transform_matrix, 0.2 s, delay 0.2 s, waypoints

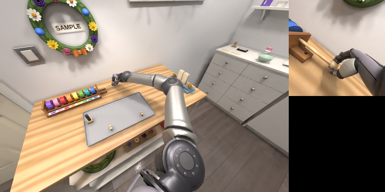R 661 -380 52, 39 13 -91, 89 -31 34, 19, tips 13 25 104, 20 57 105, 6 56 105, -9 36 47. Base. Head -50 45. Camera 103 -65 516, 45 -54 -71, -77 -64 0
matrix: 0.235 0.888 0.395 0.661 0.943 -0.306 0.127 -0.380 0.234 0.343 -0.910 0.052; gripper: 0.019; thumb: 0.013 0.025 0.104; index: 0.020 0.057 0.105; middle: 0.006 0.056 0.105; ring: -0.009 0.036 0.047
base: 0.000 0.000 0.000
head: -0.881 0.792

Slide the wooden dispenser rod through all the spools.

matrix: 0.243 0.884 0.400 0.666 0.938 -0.320 0.136 -0.368 0.248 0.342 -0.906 0.052; gripper: 0.004; thumb: 0.014 0.034 0.102; index: 0.019 0.051 0.104; middle: 0.005 0.052 0.104; ring: -0.009 0.035 0.048
